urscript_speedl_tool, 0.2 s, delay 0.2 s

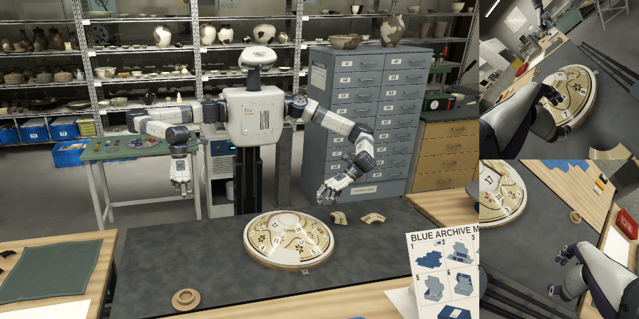R -225 636 1170, -7 94 34, 18 35 -92, 49, tips 15 15 124, 24 79 125, 6 79 125, -10 40 66, -22 39 59. L 358 722 1204, -19 98 -2, 94 19 28, 51, tips 15 -14 124, 24 -79 125, 6 -80 126, -10 -41 66, -21 -39 59. Base. Camera 849, -1 40 92, 100 2 0

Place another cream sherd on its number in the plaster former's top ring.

speedl(in_tool([0.000, 0.000, 0.000, 0.00, 0.00, 0.00]), a=5) # right
rq_move(126) # right
set_thumb([0.000, 0.000, 0.000]) # right
set_index([0.000, 0.000, 0.000]) # right
set_middle([0.000, 0.000, 0.000]) # right
set_ring([0.000, 0.000, 0.000]) # right
set_little([0.000, 0.000, 0.000]) # right
speedl(in_tool([0.036, 0.112, 0.051, -0.22, 0.00, 0.27]), a=5) # left
rq_move(120) # left
set_thumb([0.000, 0.000, 0.000]) # left
set_index([0.000, 0.000, 0.000]) # left
set_middle([0.000, 0.000, 0.000]) # left
set_ring([0.000, 0.000, 0.000]) # left
set_little([0.000, 0.000, 0.000]) # left
set_base([0.000, 0.000, 0.00])
